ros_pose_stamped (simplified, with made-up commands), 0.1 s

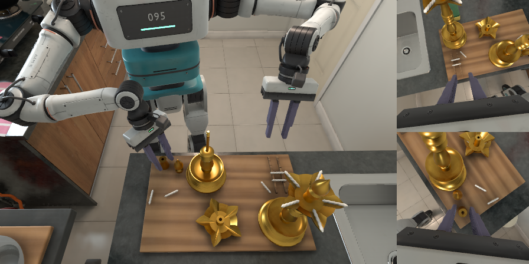R 422 -56 46, 25 18 -95, 58 -81 0, 40. L 458 290 150, 33 -10 -94, -29 -96 0, 36. Base. Camera 781 -15 675, -58 12 -81, 21 98 -1
right_pose: {position: {x: 0.4217, y: -0.0559, z: 0.0465}, orientation: {x: -0.940, y: -0.304, z: -0.148, w: 0.046}}
right_gripper: {position: 0.0398}
left_pose: {position: {x: 0.4578, y: 0.2900, z: 0.1500}, orientation: {x: 0.974, y: -0.144, z: 0.171, w: 0.024}}
left_gripper: {position: 0.0356}
base: {forward: 0.0000, left: 0.0000, turn_left: 0.000}

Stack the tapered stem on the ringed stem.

right_pose: {position: {x: 0.4216, y: -0.0559, z: 0.0465}, orientation: {x: -0.940, y: -0.304, z: -0.149, w: 0.046}}
right_gripper: {position: 0.0000}
left_pose: {position: {x: 0.4578, y: 0.2901, z: 0.1500}, orientation: {x: 0.974, y: -0.144, z: 0.171, w: 0.024}}
base: {forward: -0.0001, left: 0.0000, turn_left: 0.000}
